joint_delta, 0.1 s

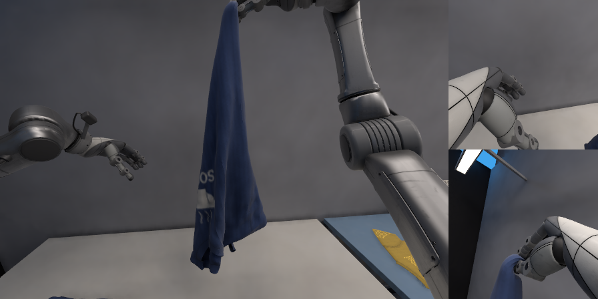R joints 106 45 -7 57 -90 74 -164, 584 -96 921, 21 82 -53, 63 30 71, 0, tips 17 39 135, 25 54 136, 9 57 138, -11 52 132. L joints 71 72 -34 114 85 -69 76, 657 204 511, 5 -60 -80, -100 -5 -3, 81, tips 11 -2 134, 25 -100 136, 6 -100 135, -11 -101 131. Torso joints 745. Base. Head -8 14. Camera 149 -12 695, 96 -14 -25, -14 -99 0

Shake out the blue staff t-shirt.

R479478525493537492501499t506543478i494477488m496483491r500500500 L449515528513511555511500t500500500i500500500m500500500r500500500
